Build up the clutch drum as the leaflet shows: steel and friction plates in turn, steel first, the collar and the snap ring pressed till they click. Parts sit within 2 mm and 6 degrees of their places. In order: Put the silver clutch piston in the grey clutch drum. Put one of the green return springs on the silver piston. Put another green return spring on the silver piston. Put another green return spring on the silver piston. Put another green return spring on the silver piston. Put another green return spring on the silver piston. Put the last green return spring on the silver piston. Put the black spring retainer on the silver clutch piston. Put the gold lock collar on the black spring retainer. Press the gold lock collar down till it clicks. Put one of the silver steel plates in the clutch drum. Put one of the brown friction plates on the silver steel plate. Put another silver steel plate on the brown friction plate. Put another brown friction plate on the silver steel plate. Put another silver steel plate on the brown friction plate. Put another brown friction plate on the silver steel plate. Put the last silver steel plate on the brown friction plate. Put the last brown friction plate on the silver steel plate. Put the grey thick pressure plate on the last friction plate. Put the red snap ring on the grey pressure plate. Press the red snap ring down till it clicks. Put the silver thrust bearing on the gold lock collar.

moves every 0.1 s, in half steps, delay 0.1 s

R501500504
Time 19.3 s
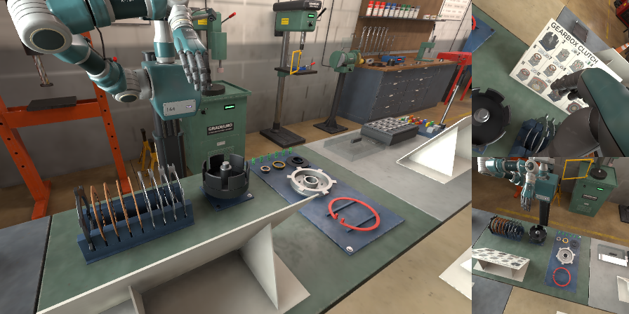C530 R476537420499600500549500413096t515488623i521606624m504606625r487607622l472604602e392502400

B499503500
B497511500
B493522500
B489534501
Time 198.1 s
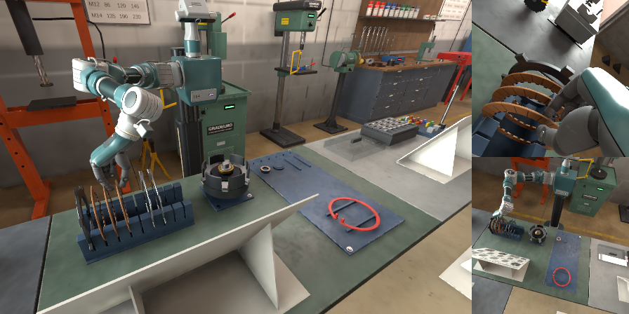C530 R426594372500600500414500450002t515534624i516560626m506543574r490540566l478539560e387537443

Rt500504500i501493500
Rt500506499i501493499
Rt499506499i500495499
Rt500501499i500497499
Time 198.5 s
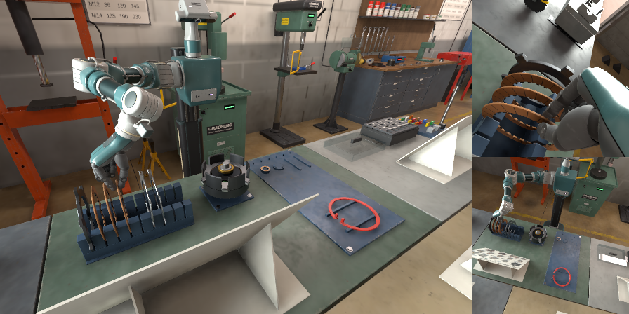C530 R426594372500600500414500450000t515538625i517553626m506543574r490540566l478539560e387537443

Rt500505498i501493498m500500499r500500499l501500499
Rt501509497i502489496m500500497r500500497l501500497
Rt501512496i502488495
Rm500500497r500500497
Rt501512496i502489496m500500497r500500497l501501497
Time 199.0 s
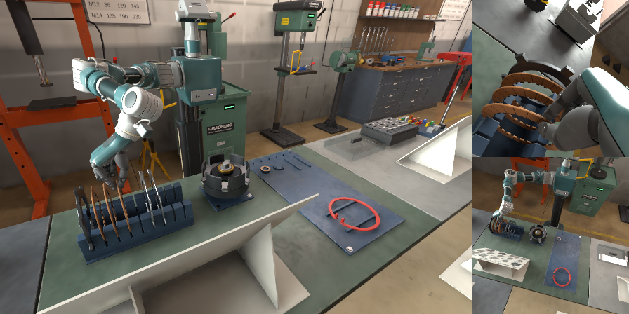C530 R426594372500600500414500450000t515538624i517552625m506544571r490540563l479539557e387537443

R501490504m500500497
R501472504m501500497r500500497
R501448504m501500497r500501497l500500498
R501418504
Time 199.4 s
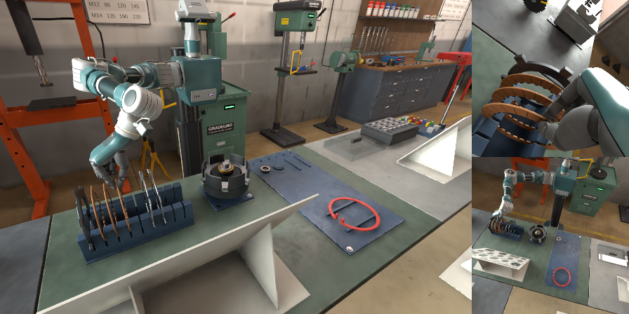C530 R426591372500600500414500450000t515539624i517552626m506544568r490540560l479540554e387536443

R501398504m500500497r500501497l500500498e510460506
R501390504e512456507
R501390504e516458506
R501388504t502511496m500501498r500501499l500501499
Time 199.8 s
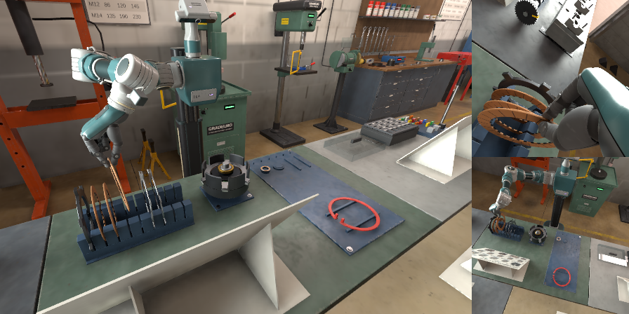C530 R426571372500600500414500450000t515539624i517552626m507544565r490541557l479540552e389527445

R501390504
R504402507501500498500e525456508
R507422513500504494500r500501499l500501499e521456511
R514444523503508487500e511466512
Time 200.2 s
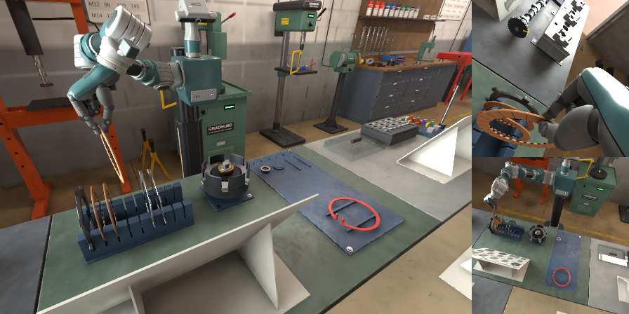C530 R426550372501600501413501450000t515539624i517552626m507545563r490542557l478541551e393518447

R521464532503512479500e501476512
R529484542505514472500e488482516
R533498549506518467500e479486516
R534506553506520466500e470500512
